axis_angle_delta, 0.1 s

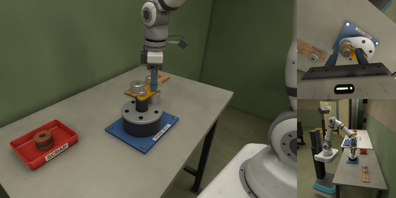R 486 1 152, 1 -1 -100, -73 68 -1, 57. Base. Camera 73 395 432, 64 -57 -52, -66 -75 2

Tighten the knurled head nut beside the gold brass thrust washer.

position: 0.0 0.0 0.0; rotation: -0.09 0.01 1.00 0.1; gripper: 6.0
base: 0.0 0.0 0.0
